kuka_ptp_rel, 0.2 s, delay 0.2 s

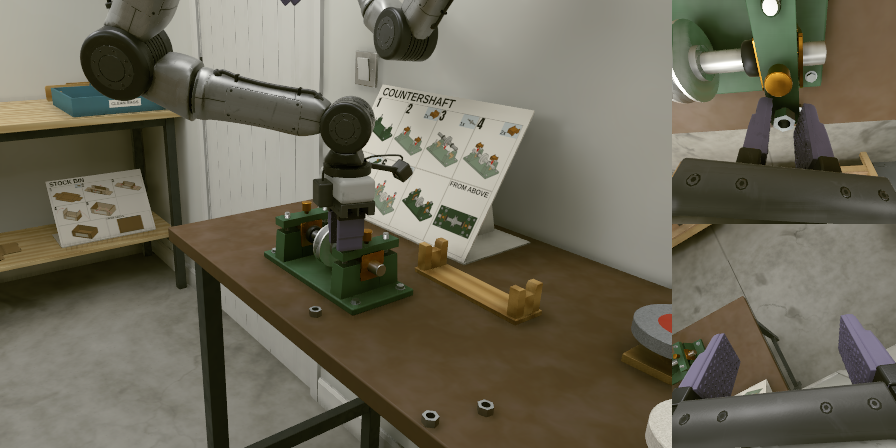R joints 35 1 8 94 48 -108 127, 593 -162 454, 25 72 -64, 94 -34 -1, 94. L joints 36 16 -137 117 14 -80 -152, 26 85 105, 0 0 -100, -96 27 0, 24. Torso joints 753. Base. Camera -651 594 437, 76 -55 -34, -58 -81 2

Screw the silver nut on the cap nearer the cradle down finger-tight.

R: PTP_REL {A1 0.06, A2 0.05, A3 0.01, A4 -0.12, A5 0.00, A6 0.05, A7 -0.08}
L: PTP_REL {A1 -6.53, A2 4.62, A3 8.50, A4 -0.04, A5 -2.96, A6 -1.38, A7 15.04}
